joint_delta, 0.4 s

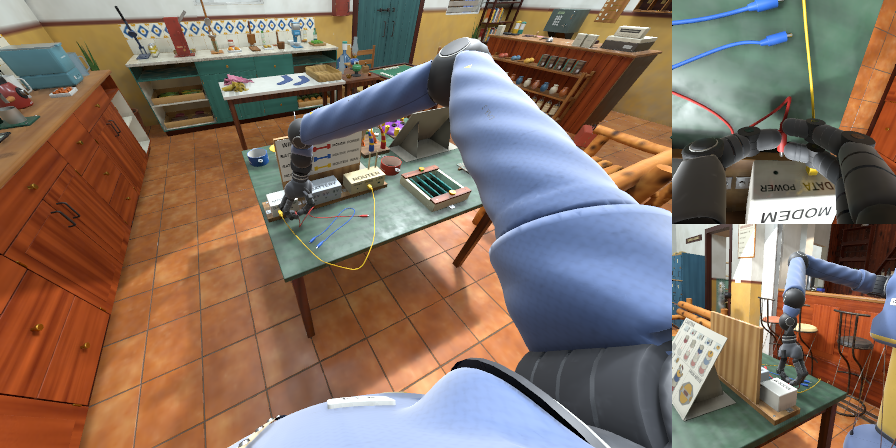R joints 102 20 -123 88 -52 19 51, 837 -26 54, -5 21 -98, -31 93 21, 1, tips 0 -15 160, 15 7 162, -15 11 160. Torso joints 652. Base. Camera 136 -25 709, 67 -17 -72, -24 -97 0

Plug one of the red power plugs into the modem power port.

R523489469539495475287499t500521485i500481487m500483490 T499 B500500500
